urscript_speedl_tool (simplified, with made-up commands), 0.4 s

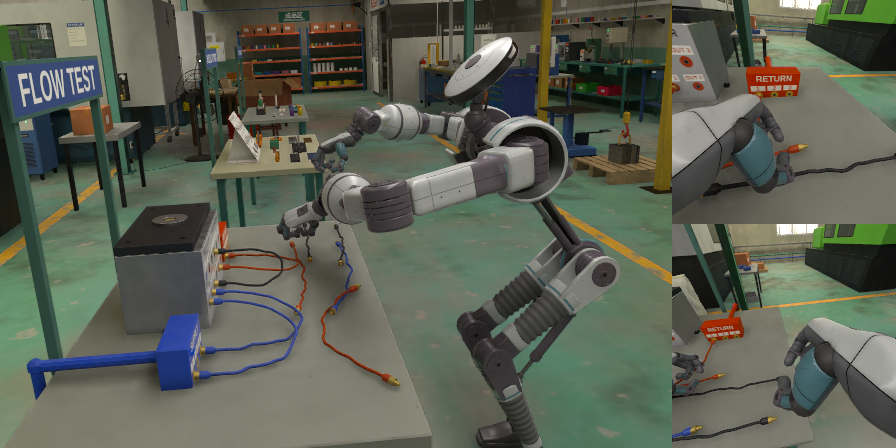R -53 467 2281, -18 84 -52, -94 0 33, 10, tips 24 37 133, 26 80 135, 9 54 93. L -158 622 1999, -9 83 55, 98 -1 17, 10, tips 24 -37 133, 26 -80 135, 9 -55 93. Base. Camera 667, -1 28 96, 100 5 0

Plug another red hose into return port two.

right: speedl(in_tool([0.000, 0.000, 0.000, 0.00, 0.00, 0.00]), a=5)
right: rq_move(233)
right: set_thumb([0.000, 0.000, 0.000])
right: set_index([0.000, 0.000, 0.000])
right: set_middle([0.000, 0.000, 0.000])
left: speedl(in_tool([-0.009, -0.004, 0.021, 0.02, 0.00, -0.03]), a=5)
left: rq_move(233)
left: set_thumb([0.000, 0.000, 0.000])
left: set_index([0.000, 0.000, 0.000])
left: set_middle([0.000, 0.000, 0.000])
set_base([0.000, 0.000, 0.000])
